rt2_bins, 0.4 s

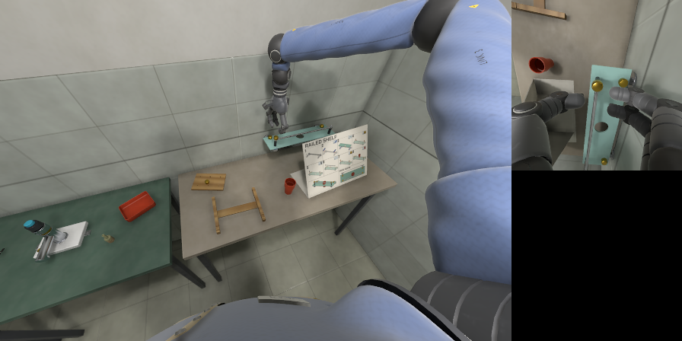R 879 -229 272, 0 -3 -100, 97 26 0, 35, tips 0 -30 158, 15 28 160, -15 28 160. Base. Camera 137 -16 781, 67 -9 -74, -14 -99 0

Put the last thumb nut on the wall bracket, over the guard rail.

0 122 151 116 129 125 131 196 128 128 128 128 128 128 128 128 128 128 128 128
